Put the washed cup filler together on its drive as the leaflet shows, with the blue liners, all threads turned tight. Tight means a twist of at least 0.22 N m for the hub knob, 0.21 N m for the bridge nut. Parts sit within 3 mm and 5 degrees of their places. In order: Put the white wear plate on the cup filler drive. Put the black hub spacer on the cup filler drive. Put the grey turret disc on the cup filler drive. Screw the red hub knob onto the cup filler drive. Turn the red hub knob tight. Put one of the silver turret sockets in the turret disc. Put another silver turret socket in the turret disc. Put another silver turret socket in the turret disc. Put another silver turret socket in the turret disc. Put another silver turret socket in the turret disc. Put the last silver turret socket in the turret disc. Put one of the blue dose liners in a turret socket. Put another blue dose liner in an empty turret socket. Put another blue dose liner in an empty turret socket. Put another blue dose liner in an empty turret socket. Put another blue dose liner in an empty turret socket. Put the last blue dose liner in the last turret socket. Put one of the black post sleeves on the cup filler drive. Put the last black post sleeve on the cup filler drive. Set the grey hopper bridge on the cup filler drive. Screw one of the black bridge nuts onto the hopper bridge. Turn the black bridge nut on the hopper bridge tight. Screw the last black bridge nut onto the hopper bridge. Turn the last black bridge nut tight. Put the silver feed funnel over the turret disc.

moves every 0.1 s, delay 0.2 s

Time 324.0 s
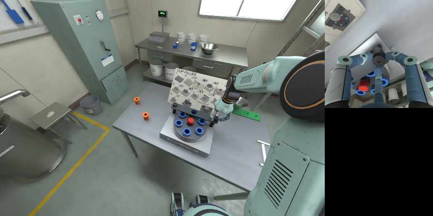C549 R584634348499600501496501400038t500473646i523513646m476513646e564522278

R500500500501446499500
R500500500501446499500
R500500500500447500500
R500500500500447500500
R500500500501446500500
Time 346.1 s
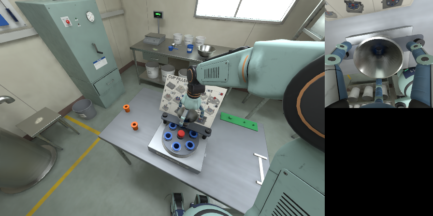C549 R536617341500600501543501410135t500424647i566538647m435538647e549513264

R492459483
R488466475
R488477473
R490486477
R494493485
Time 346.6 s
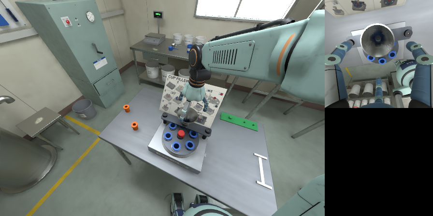C549 R532597334500600502543501410135t500424647i566538647m435538647e551509251

hold
R499500499
hold
hold
hold
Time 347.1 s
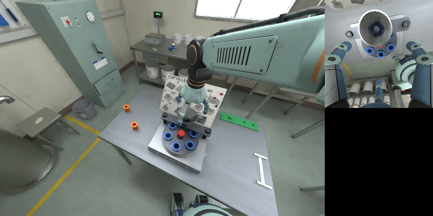C549 R529593328500600501543501410135t500424647i566538647m435538647e552507245

hold
hold
hold
hold
hold
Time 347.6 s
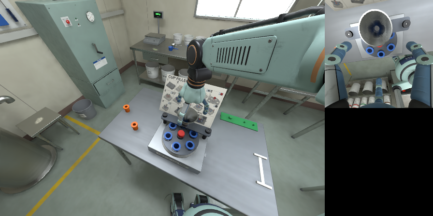C549 R529593328500600501543501410135t500424647i566538647m435538647e552507245

hold
hold
hold
hold
hold
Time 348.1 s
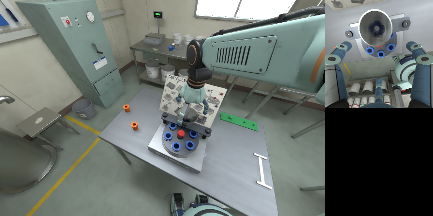C549 R529593328500600501543501410135t500424647i566538647m435538647e552507245

done
